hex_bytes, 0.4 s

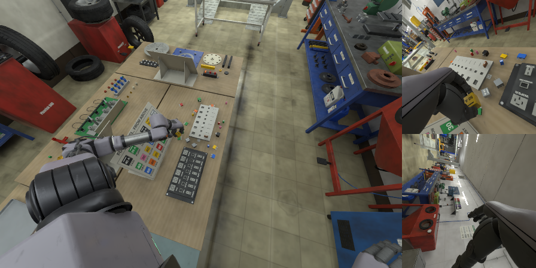R 507 494 -139, 95 30 -3, 19 -51 84, 96, tips 15 -12 123, 26 105 124, 5 106 125, -16 106 122, -40 102 103. L -152 775 432, -8 99 -8, -71 -12 -70, 22, tips 15 -28 124, 22 -65 126, 5 -65 125, -12 -43 55, -28 -41 51. Base. Camera 1763, 0 87 49, 100 0 0

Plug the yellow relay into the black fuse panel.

8008008008008008000008008008008008008008008008008008008008008008009B78D386481C7D1BA7EC0800800800800800800800800800800800800800800800800800800
